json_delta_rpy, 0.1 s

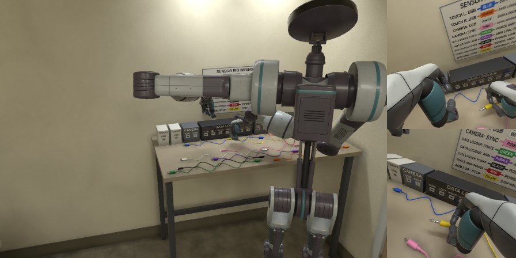R 517 393 45, -12 23 -96, 87 49 1, 0, tips 24 46 133, 28 65 135, 9 55 79. L 430 517 217, 16 -20 -97, -78 -63 0, 11, tips 24 -36 134, 26 -81 135, 8 -54 93. Base. Camera -1293 136 817, 90 26 -36, 27 -96 -2

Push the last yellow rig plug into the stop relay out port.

{"right": {"position": {"x": 8.7, "y": -13.8, "z": 16.5}, "rotation": {"roll": 0.2, "pitch": 0.3, "yaw": -1.8}}}
